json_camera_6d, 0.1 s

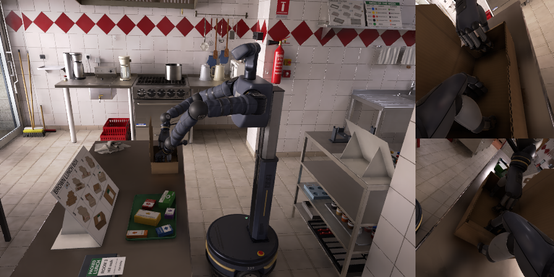R -270 82 1943, -3 93 38, 6 38 -92, 7, tips 16 37 123, 20 58 125, 4 60 125, -12 61 121, -27 61 109. L -259 168 1790, -4 92 38, 58 33 -75, 53, tips 15 -13 124, 21 -80 125, 3 -81 125, -13 -81 121, -27 -83 110. Base. Camera 1740, 3 -92 -38
{"right": {"position": [-0.270, 0.082, 1.943], "rotation": [0.998, 0.010, 0.066, 0.057, 0.378, -0.924], "gripper": 0.007, "thumb": [0.016, 0.037, 0.123], "index": [0.020, 0.058, 0.125], "middle": [0.004, 0.060, 0.125], "ring": [-0.012, 0.061, 0.121], "little": [-0.027, 0.061, 0.109]}, "left": {"position": [-0.259, 0.168, 1.790], "rotation": [0.815, -0.192, 0.546, 0.578, 0.332, -0.746], "gripper": 0.053, "thumb": [0.015, -0.013, 0.124], "index": [0.021, -0.080, 0.125], "middle": [0.003, -0.081, 0.125], "ring": [-0.013, -0.081, 0.121], "little": [-0.027, -0.083, 0.110]}, "base": [0.000, 0.000, 0.000]}

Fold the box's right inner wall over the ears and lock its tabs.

{"right": {"position": [-0.271, 0.087, 1.946], "rotation": [0.998, 0.007, 0.061, 0.054, 0.382, -0.922], "gripper": 0.009, "thumb": [0.016, 0.036, 0.123], "index": [0.020, 0.060, 0.124], "middle": [0.004, 0.061, 0.124], "ring": [-0.012, 0.064, 0.121], "little": [-0.028, 0.064, 0.109]}, "left": {"position": [-0.260, 0.173, 1.790], "rotation": [0.817, -0.192, 0.544, 0.576, 0.329, -0.749], "gripper": 0.052, "thumb": [0.013, -0.014, 0.124], "index": [0.021, -0.079, 0.125], "middle": [0.004, -0.081, 0.126], "ring": [-0.013, -0.081, 0.121], "little": [-0.027, -0.083, 0.110]}, "base": [0.000, 0.000, 0.001]}
